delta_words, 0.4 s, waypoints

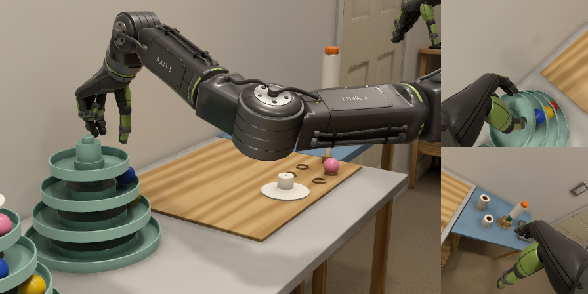R 494 249 1673, 0 100 0, -64 0 76, 96, tips 15 -12 123, 21 106 124, 4 106 125, -13 107 122, -28 104 102. L -200 345 1161, 1 100 0, 74 0 -67, 54, tips 15 -12 124, 24 -81 125, 6 -81 125, -10 -40 65, -21 -39 59. Base. Camera 543, 0 30 95, 100 -1 0

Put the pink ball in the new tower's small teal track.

R right 0 L right 101 down 26 away 104 cw 1 close 5t500498500i500502500m500502500r500500501l500500501 B500500500
